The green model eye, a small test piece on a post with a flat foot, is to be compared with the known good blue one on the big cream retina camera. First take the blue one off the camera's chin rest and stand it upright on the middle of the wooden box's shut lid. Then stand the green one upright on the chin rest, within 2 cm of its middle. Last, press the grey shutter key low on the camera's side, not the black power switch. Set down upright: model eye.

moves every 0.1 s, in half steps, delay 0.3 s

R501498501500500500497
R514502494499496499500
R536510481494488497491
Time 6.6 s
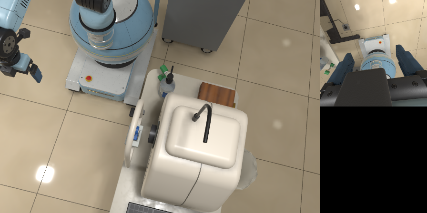C571 R409741354500600500403500524094e446663456

R559518468490478496500
R575524460488472495494
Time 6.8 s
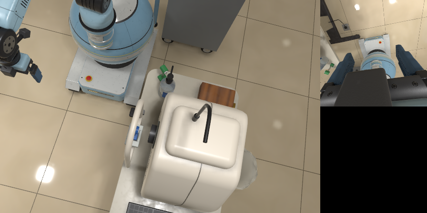C571 R409741353500600500403500523091e446663456

R584526455487468493500
R587526455485466492494
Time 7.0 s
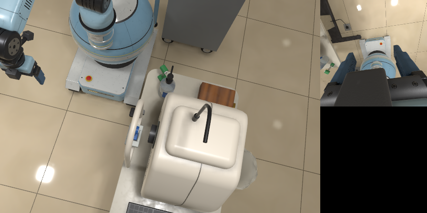C571 R414743351501600497402502518085e447663456

R587526455485464492500
R580524457485464492494
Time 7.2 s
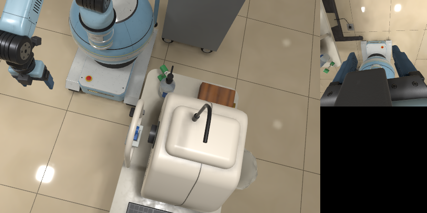C571 R422746346504600493400504507079e447663455

R577522460485464492500
R573520464485466492495
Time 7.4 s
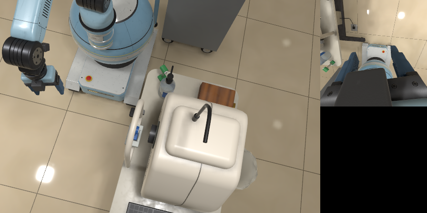C571 R431749341508599489400507493072e448663454

R568518467485466492500
R561516472485466492495
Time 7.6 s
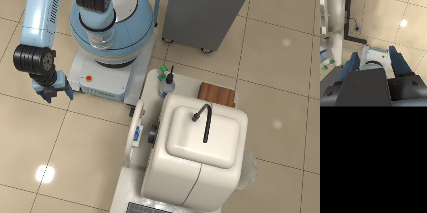C571 R440752336512598485402509480066e448663451

R553514475487464491500
R549510479487464491496
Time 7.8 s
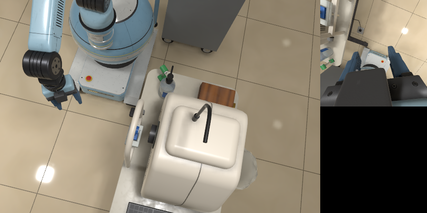C571 R448754332517597482406510467061e448664449

R543508483485466489500
R543508483485466489500
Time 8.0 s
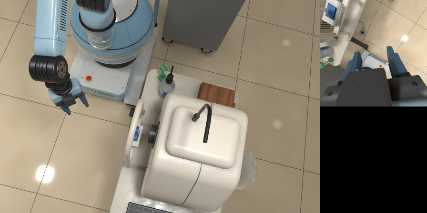C571 R454756329522596480412511455056e448664447

R543510483485466492500
R545508484487466491497
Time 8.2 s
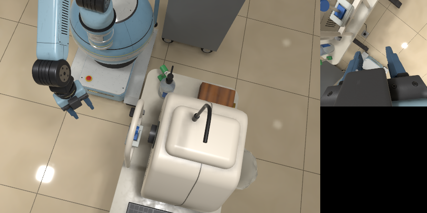C571 R458757327526594479417511445052e448665445

R543508485485466489500
R542510484485466489500
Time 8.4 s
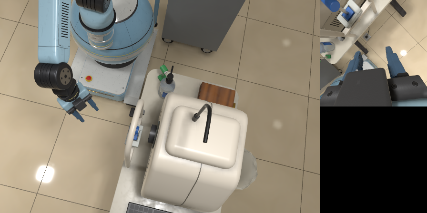C571 R463759325534591478427511432052e447666443

R543510485485466489500
R543510485487466488500
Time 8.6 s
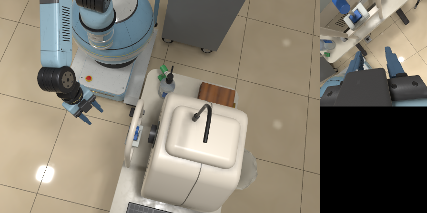C571 R468760323540589478437509423049e446666440

R542508487488466489500
R539508487488468489500
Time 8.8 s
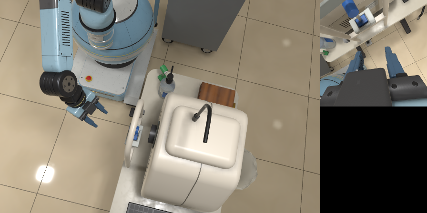C571 R473762321546586479447507415049e444667437

R534506490490474491500
R525504493493482493500
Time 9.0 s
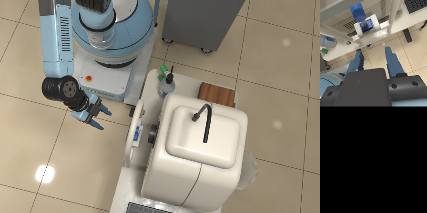C571 R477763320552583481459505409049e443669434

R517500496496490496500
hold
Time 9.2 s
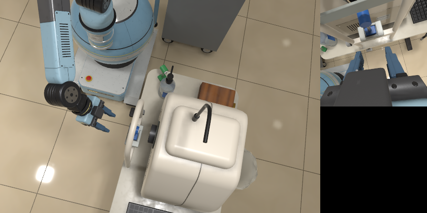C571 R481764318557581484470502405049e441670430

hold
hold
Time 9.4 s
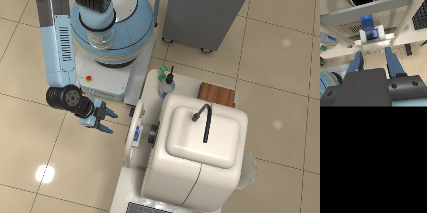C571 R484765317559579485475501403049e440672427

hold
hold
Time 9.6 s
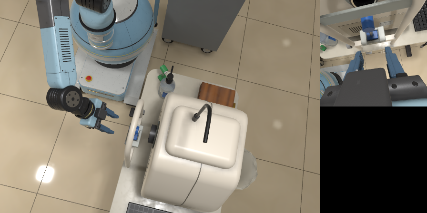C571 R484765317560579485476500403049e439672427

hold
R500496503
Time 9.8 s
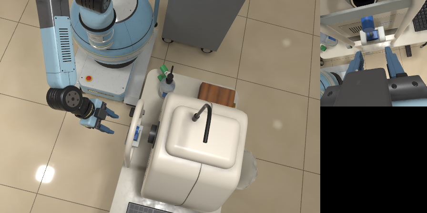C571 R484765317560579485476500403049e439672427

hold
hold
hold
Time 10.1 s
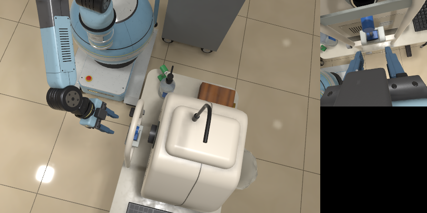C571 R484765317560579485476500403049e439672427

R524502498499498501500
R549508491
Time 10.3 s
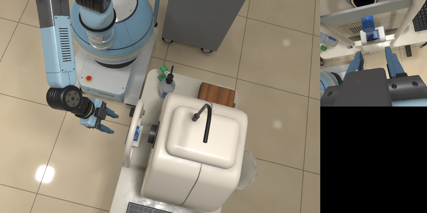C571 R484764318560579485476500403049e439672427

R569514487500498500500
R572516487
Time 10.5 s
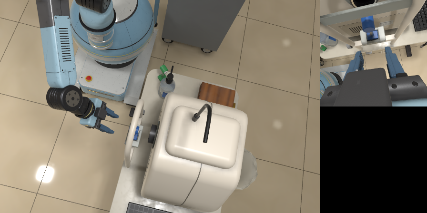C571 R484765317560579485476500403049e439672427

R565514489
R546508491
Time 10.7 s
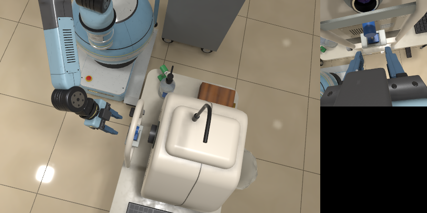C571 R489766316560579485477500403049e441672425

R525504496
hold
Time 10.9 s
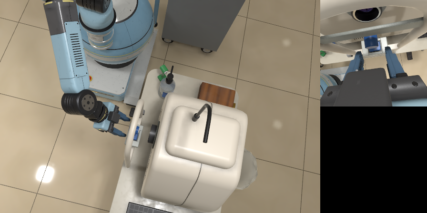C571 R497768315560579486477500403049e442674422

hold
R499496501500500500460
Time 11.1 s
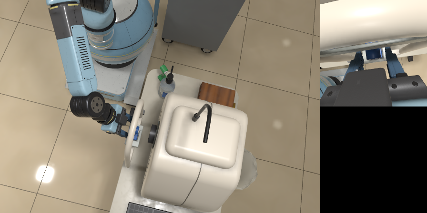C571 R502769314560579486477500403049e444675420

R499496501500500500460
R500496500500500500460
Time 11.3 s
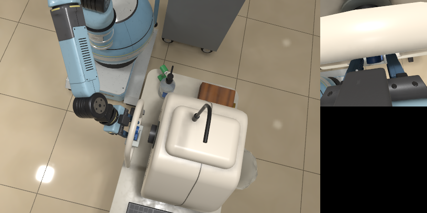C571 R503769314560579486477500403049e444675419

R501496501500500500460
hold
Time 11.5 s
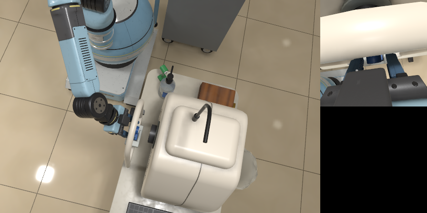C571 R503769314560579486477500403049e444675419

hold
hold
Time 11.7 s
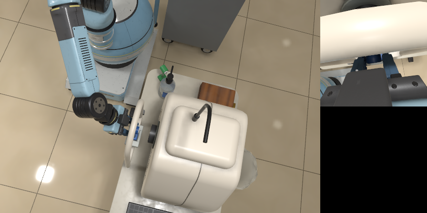C571 R503769313560579486477500403032e444675419

hold
hold
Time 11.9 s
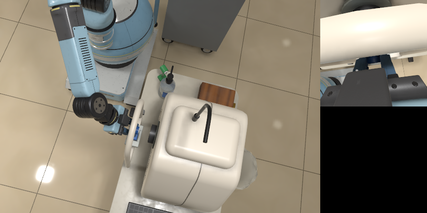C571 R503769314560579486477500403029e444675419

hold
R493496502497500492500
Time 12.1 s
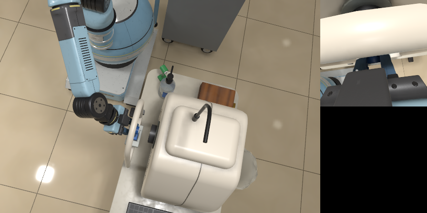C571 R503769314560579486477500403029e444675419

R486494503495500482500
R480492507495502476500
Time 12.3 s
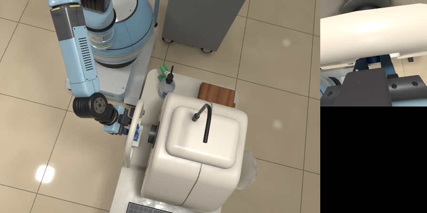C571 R503769314560579486477500403029e444675419

R482490508495502473500
R480480507495500479500
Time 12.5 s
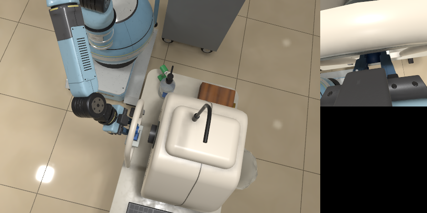C571 R502769314563576485477500403029e443675420

R480474504497500486500
R466470510
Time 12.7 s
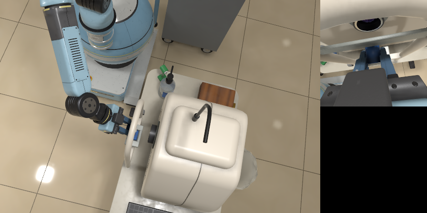C571 R500768314569570483476500403029e439675420

R448470518501500499500
R448462533508504510500
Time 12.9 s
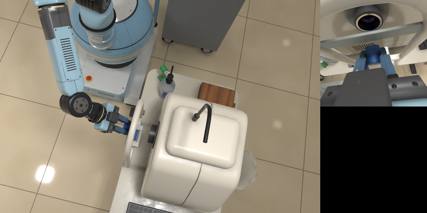C571 R498766315574565482476500403029e435675421

R462456547515506519500
R488452554521508525500
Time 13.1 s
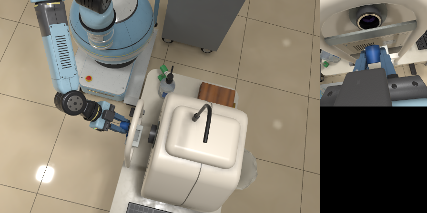C571 R494764316575563481476500403029e434674423

R508454551524510527500
R521454551524510530500
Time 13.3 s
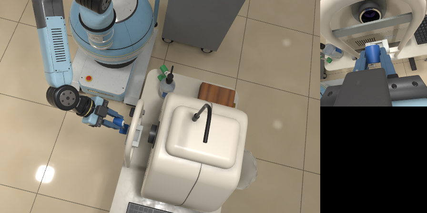C571 R489760320572567483474503403029e435672428

R521454551524510530500
R521456551524510530500
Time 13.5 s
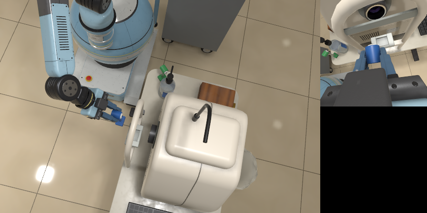C571 R488755325565575486470508405029e439669434

R523456551524512530500
R529456551523514529500
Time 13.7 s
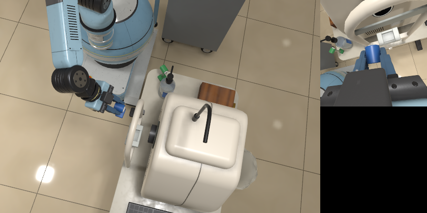C571 R490751330556582491466513407029e444667440

R536460552521516530500
R548468552518518530500
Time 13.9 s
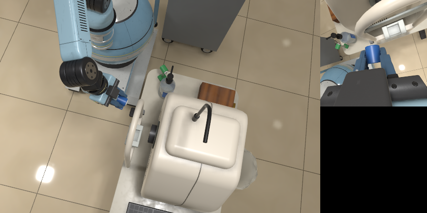C571 R491747334549587495462516409029e448665444

R560476553515520528500
R573486551510524525500
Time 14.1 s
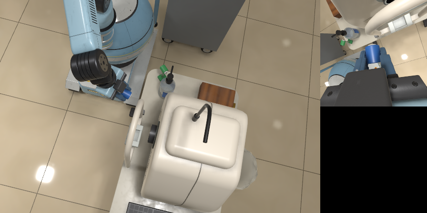C571 R495742341537593501454519413029e450664447

R583498549505528524500
R593510544501530523500
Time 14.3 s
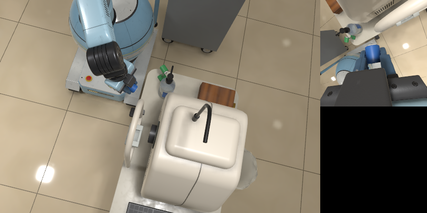C571 R501739347527596505446519418029e453664449

R599520537495530520500
R600528530491530516500
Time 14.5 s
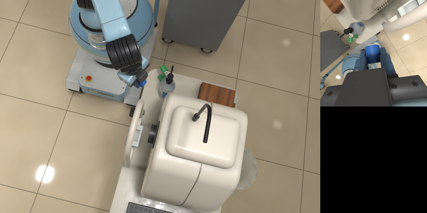C571 R509738352518598506437516424029e456664450

R599534525486530512500
R599540520485530511500
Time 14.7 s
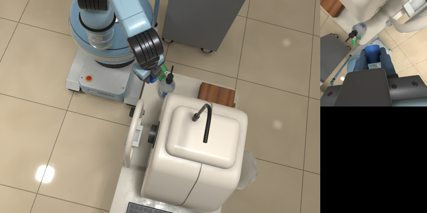C571 R519740356511599504427511432029e458664450

R599542520483528509500
R597548516480528507500
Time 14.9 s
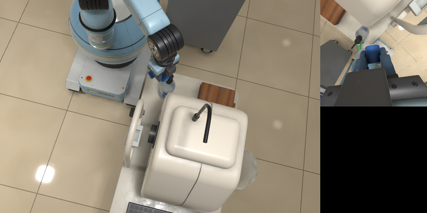C571 R529744359505600499420504440029e461664448

R594550516479528502500
R594554513479528500500
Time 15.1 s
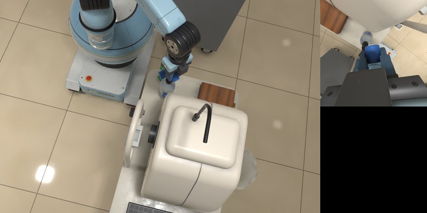C571 R540749361500600493414497449029e465665445

R593556511479528500500
R591560510477526498500
